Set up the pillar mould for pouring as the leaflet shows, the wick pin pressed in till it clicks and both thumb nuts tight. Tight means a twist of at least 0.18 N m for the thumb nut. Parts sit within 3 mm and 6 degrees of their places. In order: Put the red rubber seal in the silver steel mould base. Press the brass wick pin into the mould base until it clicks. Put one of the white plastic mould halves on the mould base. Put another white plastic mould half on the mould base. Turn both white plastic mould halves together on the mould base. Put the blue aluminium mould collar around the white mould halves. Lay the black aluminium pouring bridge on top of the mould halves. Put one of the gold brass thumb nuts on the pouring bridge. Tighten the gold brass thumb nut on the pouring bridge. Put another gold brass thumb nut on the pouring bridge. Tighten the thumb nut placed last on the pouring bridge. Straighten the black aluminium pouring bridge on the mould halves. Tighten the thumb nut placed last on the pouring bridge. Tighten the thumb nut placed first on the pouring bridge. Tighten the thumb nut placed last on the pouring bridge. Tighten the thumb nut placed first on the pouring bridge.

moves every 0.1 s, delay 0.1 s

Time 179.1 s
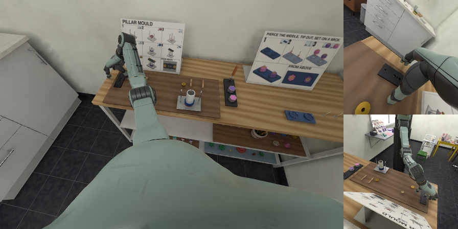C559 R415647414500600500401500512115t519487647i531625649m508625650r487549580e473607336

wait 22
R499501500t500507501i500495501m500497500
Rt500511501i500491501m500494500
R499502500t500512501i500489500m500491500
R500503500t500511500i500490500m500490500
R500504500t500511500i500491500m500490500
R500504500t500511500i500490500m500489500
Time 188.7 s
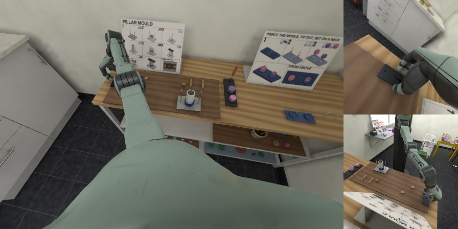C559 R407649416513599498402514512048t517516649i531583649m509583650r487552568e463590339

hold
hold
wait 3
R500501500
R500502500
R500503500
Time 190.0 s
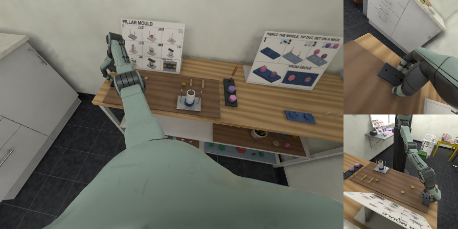C559 R407652416513599498402514512054t516510649i531584649m509583649r487552568e463590339

hold
R500500500
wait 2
Rt503506500i500512501m499512501r500496512
Rt503503500i500515501m499515501
Rr500497508
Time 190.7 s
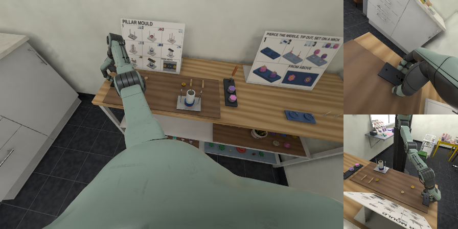C559 R407653416513599498402514512055t517512649i531586649m508586649r487550570e463590339

Rr500500503
hold
Rr500501501
hold
hold
R501500498
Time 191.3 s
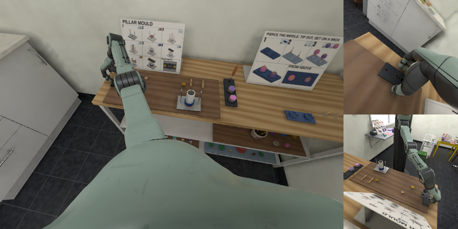C559 R407653416513599498402514512066t519513649i531598650m508598650r487548580e463590339

R501500496500500501500
R502500494500500502500
R503500493500501503500
R503500492500501503500
R503499491500500503500
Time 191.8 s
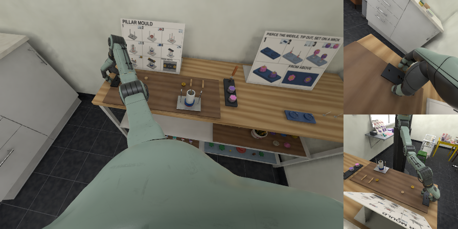C559 R407652413510600499401510513066t519513649i531598650m508598650r487549580e465600336

R503499493500500502500
R502500496500500501500
R500500498
hold
hold
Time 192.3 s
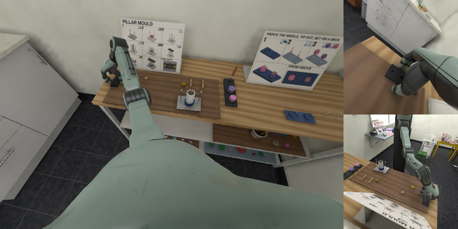C559 R408652410507600499401507513066t519513649i531598650m508598650r487549580e467608333

hold
Rt500502500i500498500m500498500
Rt500506500i500495500m500495500
Rt500509500i500492500m500491500
Rt500511500i500490500m500494500
Rt500504500i500495500m500495500
Rt500503500i500495500m500499500
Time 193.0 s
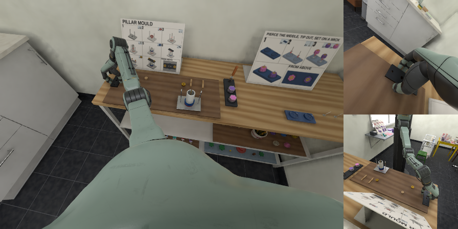C559 R408652410507600499401507513050t519522649i531590650m508591650r487549580e467607333

Rt500501500i500498500m500499500r500500499
Rt500504499i500497499m500498499r500500497
Rr500500496
Rt501506499i500496499m500496499
Rr500500497
Rr500500497
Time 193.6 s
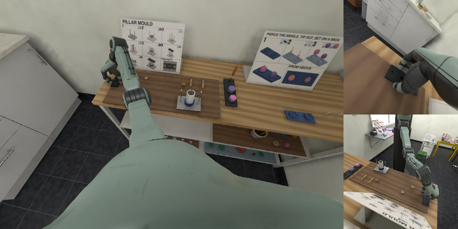C559 R408652410507600499401507513046t519523648i531588650m508588650r487549576e467607333

Rt501505500r500500497
hold
Rr500501498
hold
hold
R500500500500503500500
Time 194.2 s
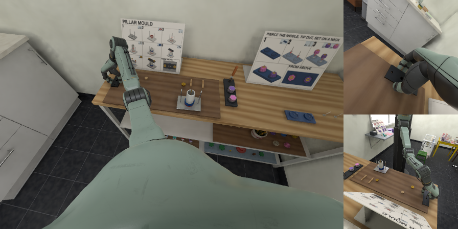C559 R408652410507600499401507513046t519523649i531587650m508588650r487550572e467607333

R499500501500505500500
R498500501500506501500
R498500500500507501500
R498500500500508500500
R498500500500509500500
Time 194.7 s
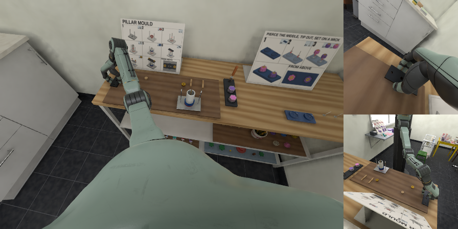C559 R407652410507600498403507524046t519522649i531587650m508588650r487550571e467610332

R498500501500509500500
R497500501500510500500
R497500501500511500500
R498500500501511500500
R498500501501511500500
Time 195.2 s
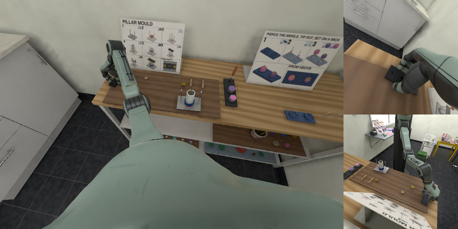C559 R406652411506600497409507542046t519522649i531587650m508588650r487550571e466614329

R498500501500512500500
R498500501500513500500
R497500502500513500500
R497500502500513500500
R497500502500513500500
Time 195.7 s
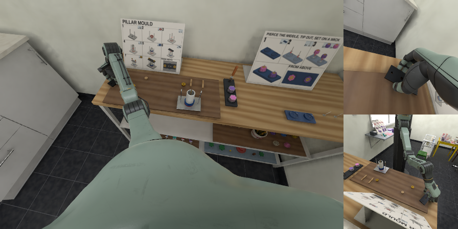C559 R405652412505600495422507562046t519522649i531587650m508588650r487550571e465618326

R497500503500513500500
R497500503501513500500
R497500502501514500500
R497500502500514500500
R497501502500513499500
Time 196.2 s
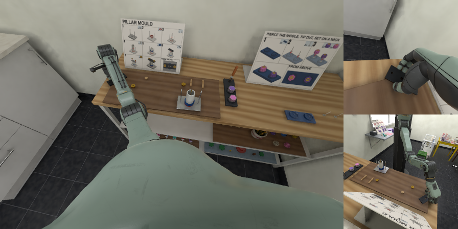C559 R404652413504600494441507580046t519522649i531587650m508588650r487550571e462620323

R497501502501513499500
R497501502501513500500
R498501503500513500500
R498501503500513500500
R497501503500512500500
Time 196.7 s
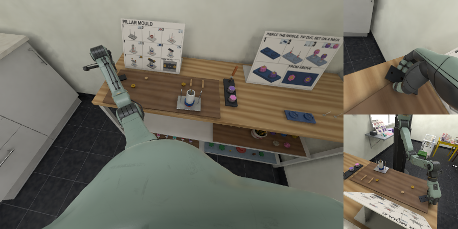C559 R402652415503600493463508593046t519522649i531587650m508588650r487550571e458619322

R497500503501512500500
R498500503501512500500
R499501502500511500500
R499501502500510499500
R499500502501509499500
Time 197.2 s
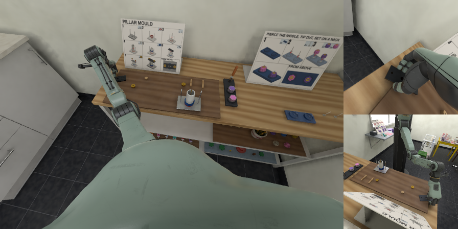C559 R401652416501600492485508598046t519522649i531587650m508588650r487550571e455617321

R499500502501509500500
R500501502500508500500
R500501502500507500500
R500501501500506500500
R501501501500505500500
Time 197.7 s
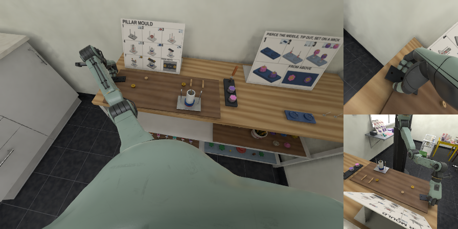C559 R401652417500600492500508600046t519522649i531587650m508588649r487550571e452614322

hold
R501501501500502499500
hold
R502501500500500500500
hold
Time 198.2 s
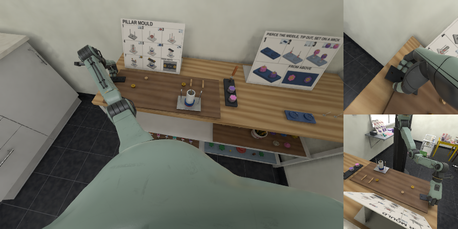C559 R401652417500600492504508600046t519522649i531586650m508588649r487550571e451613322

hold
R500501501
R498501501
hold
hold
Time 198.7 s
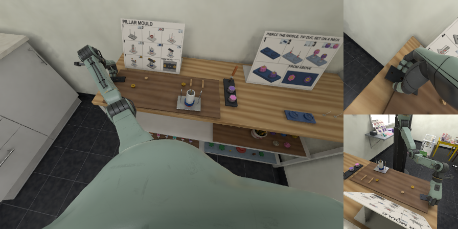C559 R400652417500600492503508600046t520522649i531586650m508587649r487550571e451613322

hold
Rt501503500i500499500m500499500
Rt500499500i500499500m500499500
Ri500501500m500501500
hold
R500500500t500499500i500502500m500502500
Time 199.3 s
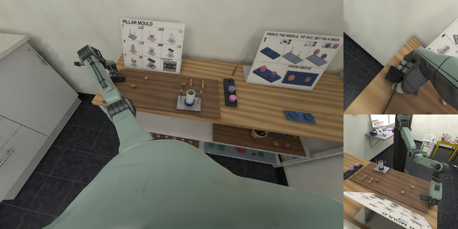C559 R400652417500600492503508600048t519520649i531587650m508588650r487550571e451613322

Ri500502500
Rt500496500i500504500m500504500
Rt500497500i500503500m500503500
Rt500499500i500503500r500500502
Rm500501500r500499505
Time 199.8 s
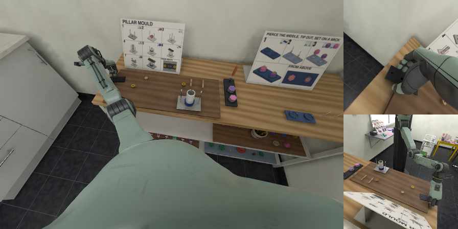C559 R400652417500600492503508600055t519517649i531591650m508592650r487550571e451613322

Rt500501500r500499506
Rt500501500r500499505
Rr500500503
Rr500500502
hold
R500500500501500500500
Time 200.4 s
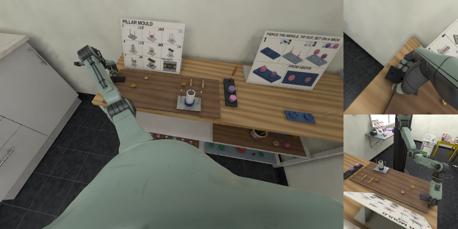C559 R400652417500600492503508600055t519519649i531592650m508593650r487548579e451613322

R500501500503499500500
R499503499504498500500
R500504498504498500500
R500502499
hold
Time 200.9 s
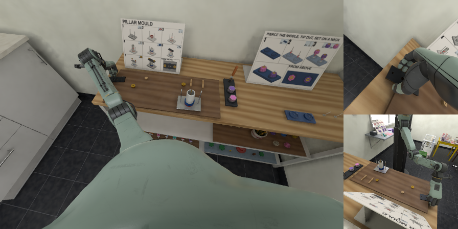C559 R400653417500600498501502600055t519519649i531593650m508593650r487548579e452617319

hold
hold
Rt500504500i500497500m500497500
Rt500506500i500495500m500495500
Rm500495500
Rt500499500i500496500m500495500
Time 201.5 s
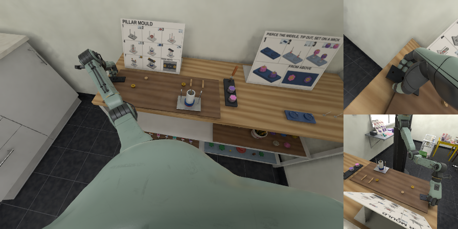C559 R400653417500600498501502600050t520521649i531590650m508590650r487548579e452617319

Rt500505499i499498500m500498499
Rt501515497i499494499m500495498r500500497
Rt502526494i499491498m500491497r500500496
Rt502526494i499489498m500489497
Rt502526494i499487497m500488496r500500497
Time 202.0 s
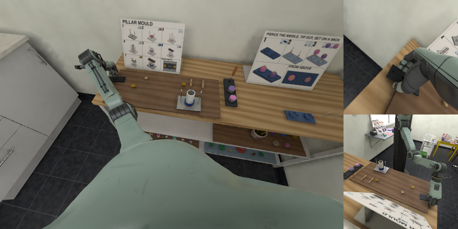C559 R400653417500600498501502600045t520524648i531588650m508588649r487548577e452617319

Rr500500497
Rm499487497r500500497
Rm499488497r500501497
Rr500501497
hold
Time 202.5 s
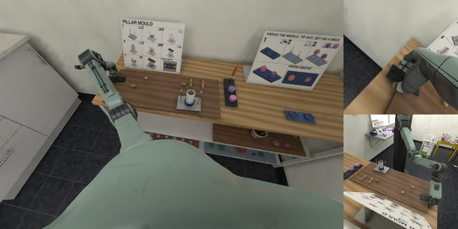C559 R400653417500600498501502600044t520524648i531587650m508588649r487549572e452617319

R500498500r500501497
R501496500
R501495500
R501494500r500502499
R500493500
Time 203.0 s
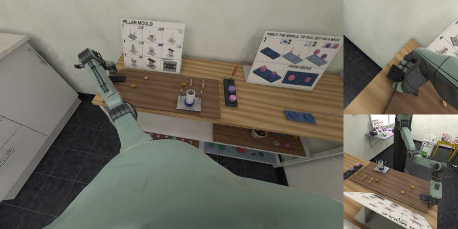C559 R400652417500600498501502600044t520524648i531587650m508588650r487550568e452617319

R500494500
R500496499
R500497499
R500499500
hold
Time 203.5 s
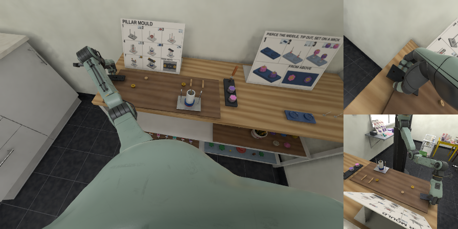C559 R400650417500600498501502600044t520524648i531587650m508588650r487552568e452616320

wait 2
R500498500
R500497500
R500495500
R500495500
R500495500
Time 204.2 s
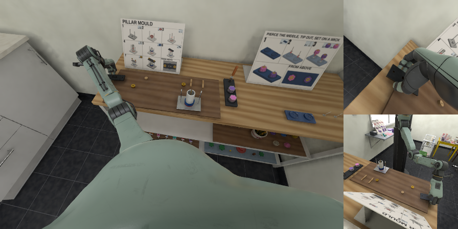C559 R400649417500600498501502600044t520524648i531587650m508588650r487552568e451616320

R500495500
R500494500
R500494500
R500495500
R500496500
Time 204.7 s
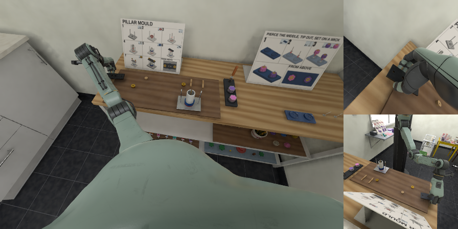C559 R400646417500600498501502600044t520524648i531587650m508588650r487552568e451615320

R500496500
hold
R500498500
hold
hold
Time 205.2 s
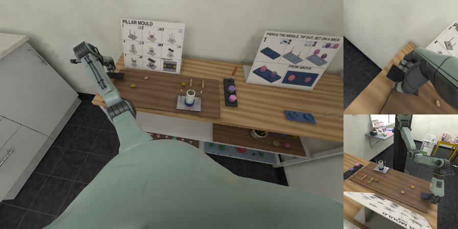C559 R400645417500600498501502600044t520524648i531587650m508588650r487552568e451614321

hold
R500498500
R500495500e500497500
R501490500e500492500
R501485500e500486499
R500481500e500482499
R500478500e499480500
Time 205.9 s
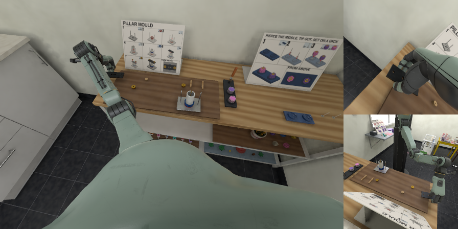C559 R400644417500600498501502600044t520524648i531587650m508588650r487552568e451614321

R500476500e499480500
R500478500e499481500
R500483499500500499500e500483499
R500484499e500483499
R500483500e501483499
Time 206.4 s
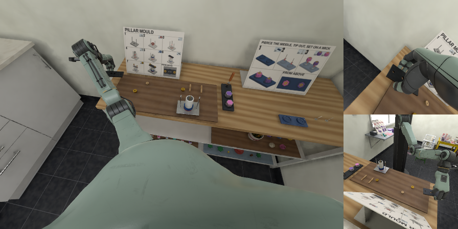C559 R400642417500600498501502600044t520524648i531587650m508588650r487552568e450613321

R501483500e501483500
R501482500e501483500
R500482500e501483500
R500483500e501483500
R500483500e501483499
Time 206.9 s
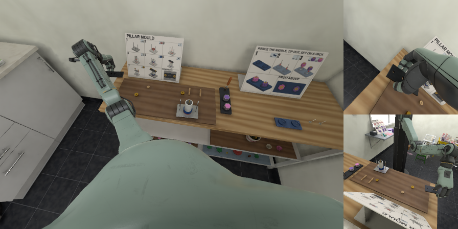C559 R400642417500600498501502600044t520524648i531587650m508588650r487552568e450613321

R500482500e501482500
R500481500e500482500
R500482499e501483499
R500481499e501482499
R500481500e501481500
